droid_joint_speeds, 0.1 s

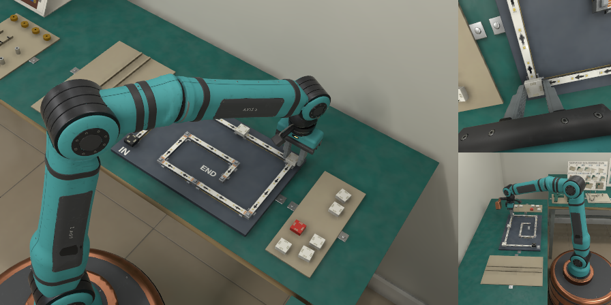R joints 42 8 103 0 68 -28, 554 -441 32, 0 0 -100, 24 97 0, 32. Camera -392 -541 1179, 60 18 -78, 36 -93 7

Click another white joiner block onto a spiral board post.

[0.00, 0.00, 0.00, 0.00, 0.00, 0.00, 0.60]
